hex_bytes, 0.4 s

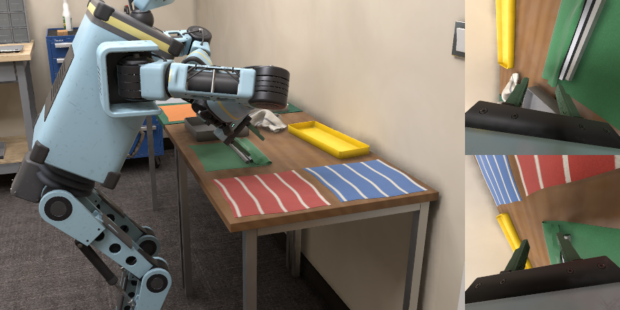R 58 535 1585, 67 71 21, -68 70 -21, 55. L -8 535 1800, 68 70 21, -67 71 -21, 55. Base. Camera 1381, 0 34 94, 100 1 0

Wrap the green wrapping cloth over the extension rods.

7B27E97EB49275A8326118577EE7EF47F89C7C861D800800800
